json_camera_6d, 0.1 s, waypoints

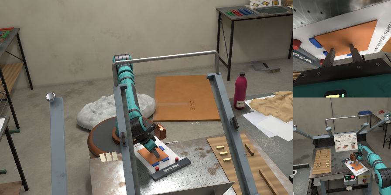R 42 291 1650, 42 66 62, -52 -39 76, 46. Base. Camera 1090, -6 -87 -49
{"arm": {"position": [0.042, 0.291, 1.650], "rotation": [-0.746, 0.641, -0.182, -0.520, -0.389, 0.760], "gripper": 0.046}, "base": [0.000, 0.000, 0.000]}

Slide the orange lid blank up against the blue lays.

{"arm": {"position": [0.039, 0.272, 1.642], "rotation": [-0.742, 0.643, -0.190, -0.528, -0.385, 0.757], "gripper": 0.046}, "base": [0.000, 0.000, 0.000]}
